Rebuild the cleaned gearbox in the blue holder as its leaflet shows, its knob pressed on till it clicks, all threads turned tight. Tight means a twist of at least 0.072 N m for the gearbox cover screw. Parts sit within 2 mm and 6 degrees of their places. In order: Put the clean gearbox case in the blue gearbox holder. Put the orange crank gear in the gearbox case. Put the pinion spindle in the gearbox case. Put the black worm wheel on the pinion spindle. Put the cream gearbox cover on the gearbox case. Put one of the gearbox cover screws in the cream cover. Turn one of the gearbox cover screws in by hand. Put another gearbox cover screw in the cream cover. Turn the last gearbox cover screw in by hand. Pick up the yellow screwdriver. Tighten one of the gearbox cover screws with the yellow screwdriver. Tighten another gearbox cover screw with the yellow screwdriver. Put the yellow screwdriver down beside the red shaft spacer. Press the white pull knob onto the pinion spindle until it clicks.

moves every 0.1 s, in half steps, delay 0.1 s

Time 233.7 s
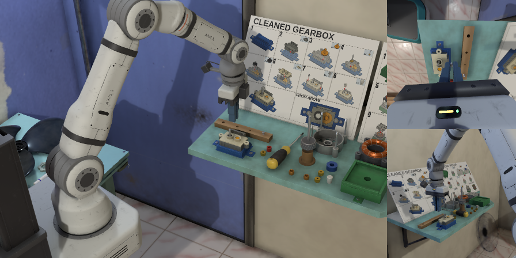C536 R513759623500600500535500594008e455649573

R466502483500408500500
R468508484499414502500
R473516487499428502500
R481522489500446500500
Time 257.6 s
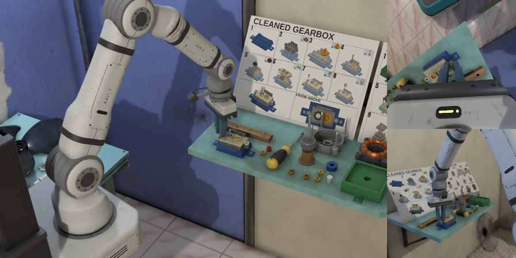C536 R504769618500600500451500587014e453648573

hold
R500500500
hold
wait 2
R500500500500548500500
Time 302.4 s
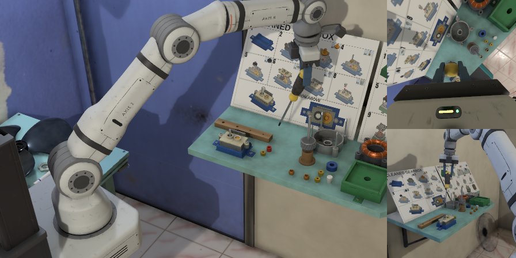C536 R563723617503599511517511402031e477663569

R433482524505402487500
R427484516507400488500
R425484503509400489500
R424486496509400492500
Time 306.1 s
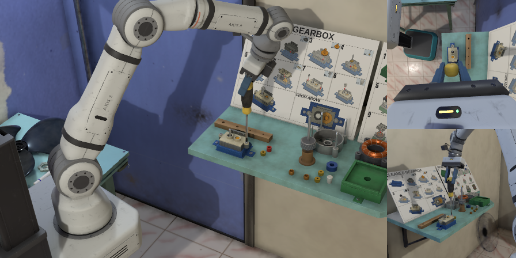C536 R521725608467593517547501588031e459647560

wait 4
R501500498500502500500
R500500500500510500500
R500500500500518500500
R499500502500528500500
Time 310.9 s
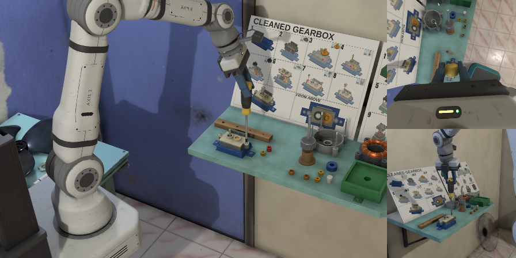C536 R525725606535593489469500405031e437638557

R499502497500542500500
R499502497500542500500
R498500496500540500500
R499500497500530500500
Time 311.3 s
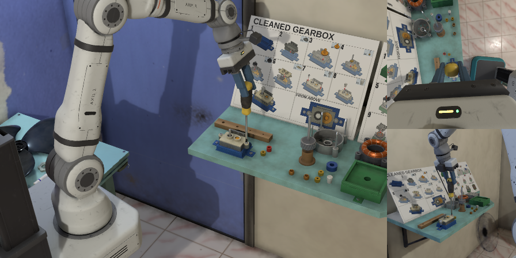C536 R524725605531593479443500418031e440639561

R498500499500516500500
hold
hold
hold
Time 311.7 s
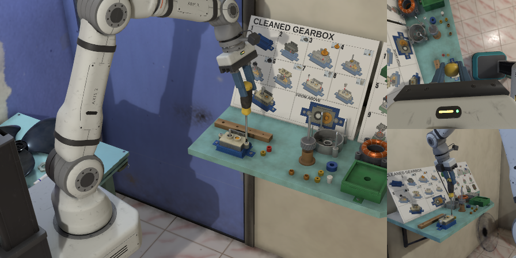C536 R524725605529593476435501424031e441640562

R500502500
R500502500500502500500
R500502500500510500500
R500502500499518502500
R498502499500528500500
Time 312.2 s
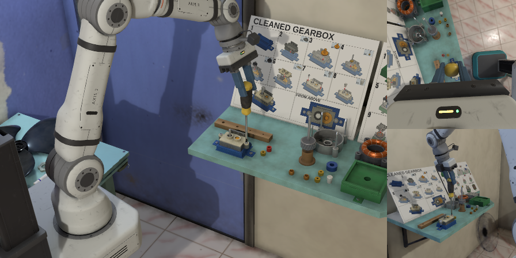C536 R524725605527593475431500427031e442640563

R497502498500536500500
R497502498500540500500
R498502499500542500500
R497502498500542500500
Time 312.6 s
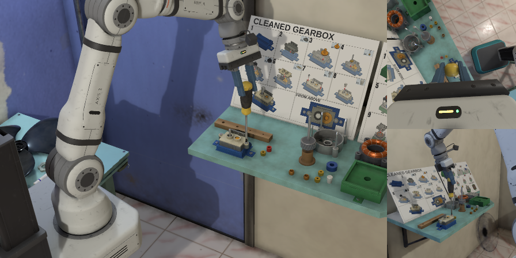C536 R524725605520593468416500447031e445642565

R497502498500542500500
R497502498502542501500
R497502498500542500500
R497502498500542500500
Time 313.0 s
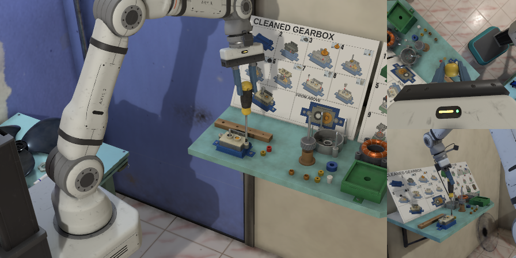C536 R523725604509593464403500477031e450645569

R497500501500542500500
R498502499500536500500
R498500499500526500500
R498502499500518500500
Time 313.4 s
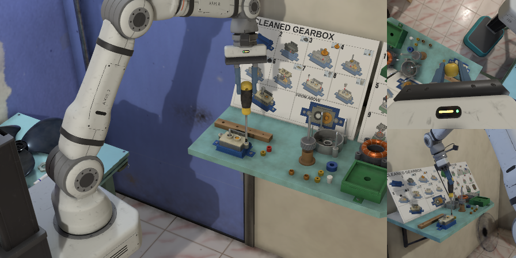C536 R522725604500593463400500501031e453647570

R500502500500514500500
R500500500500514500500
R498500499500514500500
R498502499500514500500
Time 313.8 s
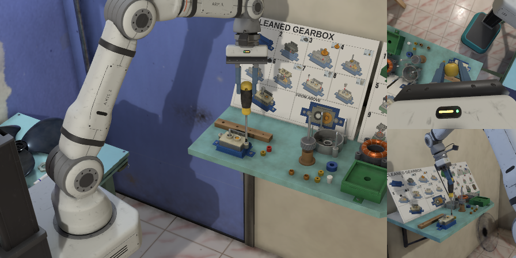C536 R522725604496593463401500512031e454648570

R497502501500514500500
R499502502500514500500
R500500500500514500500
R500500500500514500500
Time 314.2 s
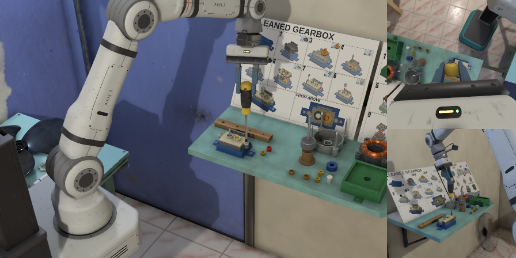C536 R522725604492593463402500521031e456648571

R500500500500514500500
R498500499500510500500
hold
hold
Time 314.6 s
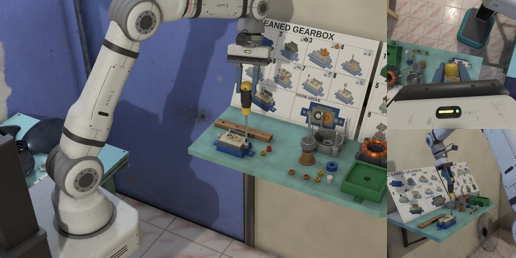C536 R522725604490593464404500528031e456649571

R500500500500502500500
hold
hold
hold
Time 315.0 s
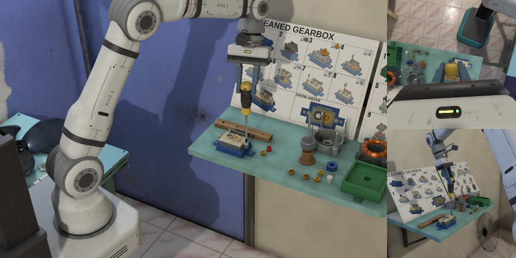C536 R522725604490593464404500528031e456649571

hold
R500500500500486500500
R502500501500474500500
R500494500500480500500
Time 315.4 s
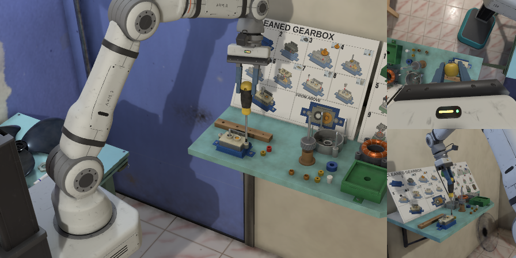C536 R522725604492593464403500522031e456649571

R501488498500490500500
R501484498500488500500
R503484499500474500500
R504490500500448500500
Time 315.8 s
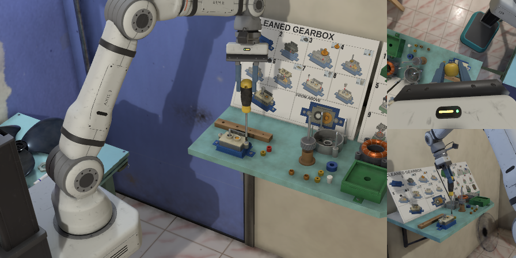C536 R522723604496593463401500511031e454648570

R504494500502422501500
R504494500502406501500
R506494501501400498500
R507494504501398498500
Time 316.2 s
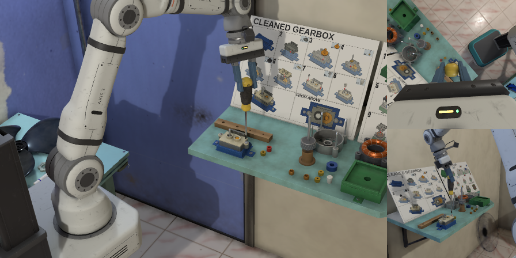C536 R523722604516593467410500456031e447643567

R505494507502396501500
R505494507502396501500
R503496506500396500500
R501494505500396500500
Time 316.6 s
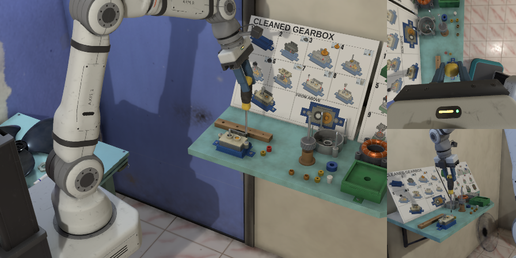C536 R525721606534593487464501407031e438638559

R500494507500398500500
R500494507500402500500
R499496506500406500500
R497496505500408500500
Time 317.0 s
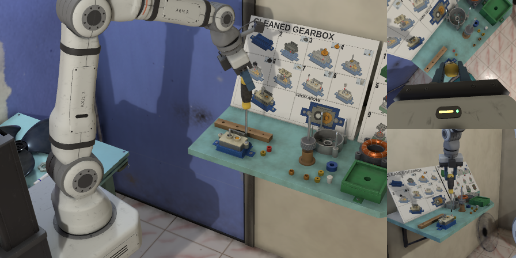C536 R525720607535593512533500406031e432636552

R497496505500410500500
R496496507500408500500
R494496506500402500500
R494496503502396501500
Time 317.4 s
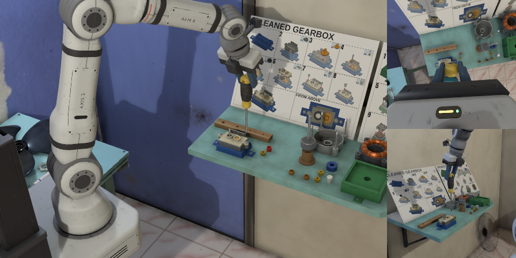C536 R524720609520593531584500445031e434636549

R492494502503394499500
R493496500501396498500
R491496499501396498500
R492496498500396500500
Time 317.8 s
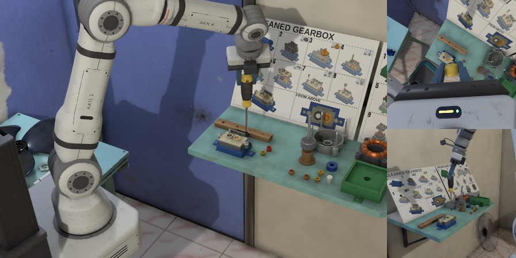C536 R522719609491593536597500526031e446639552

R493498496500398500500
R495498497500408500500
R495498497502422501500
R498500496502442501500
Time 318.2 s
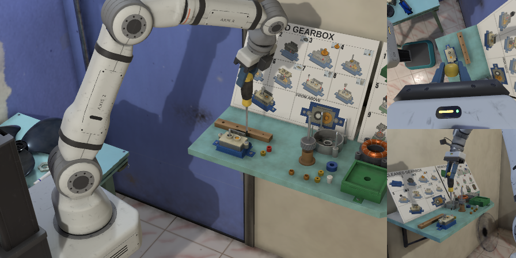C536 R521718608470593522561500579031e456645557

R498506496500464500500
R499508497501484498500
hold
R500502500500500500500
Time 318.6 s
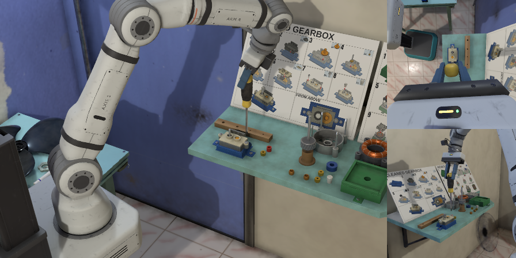C536 R520720608467593517547500588031e458646559

R500500500
hold
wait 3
R501500498
R502504497
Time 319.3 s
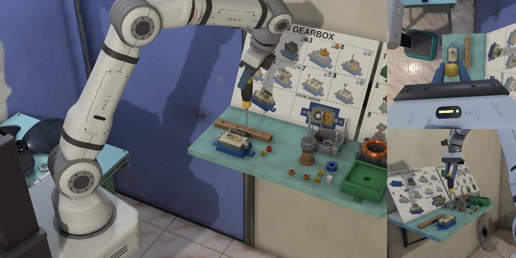C536 R521720608467593517547500588031e458646559

R503508495
R501510494
R500510496
R498508499
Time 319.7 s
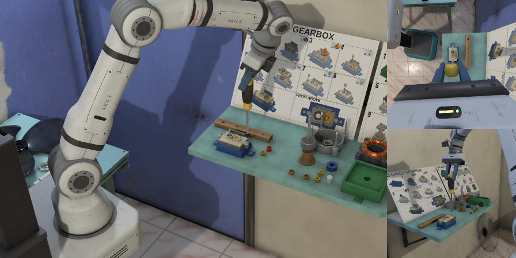C536 R521721607467593517547500588031e458646559

R496508502
R496508502
R496508502
R496508502
